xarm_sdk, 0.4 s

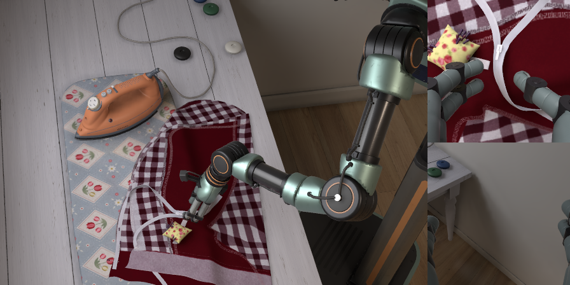R 378 -348 259, 85 -31 -43, -16 -92 35, 126, tips 0 -75 146, 12 74 147, -12 74 147. L 364 497 70, 28 19 -94, 43 -90 -5, 32, tips 0 25 145, 12 -24 147, -12 -24 147. Camera -117 1361 1650, 28 -54 -79, -84 -54 8
right.set_servo_cartesian([377.9, -348.5, 258.5, 140.5, -56.3, 24.8])
right.set_gripper_position(850)
right.move_thumb(0.0, -74.9, 145.6)
right.move_index(11.5, 73.6, 146.7)
right.move_middle(-11.5, 73.6, 146.7)
left.set_servo_cartesian([364.2, 496.8, 69.5, -176.7, -19.6, 24.4])
left.set_gripper_position(214)
left.move_thumb(0.0, 24.9, 145.4)
left.move_index(11.5, -24.0, 146.6)
left.move_middle(-11.5, -24.0, 146.6)

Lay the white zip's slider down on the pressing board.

right.set_servo_cartesian([378.0, -348.4, 258.5, 140.5, -56.3, 24.8])
left.set_servo_cartesian([366.3, 499.8, 59.6, -176.8, -19.6, 26.2])
left.move_thumb(0.0, 24.7, 144.9)
left.move_index(11.5, -23.8, 146.2)
left.move_middle(-11.5, -23.8, 146.2)
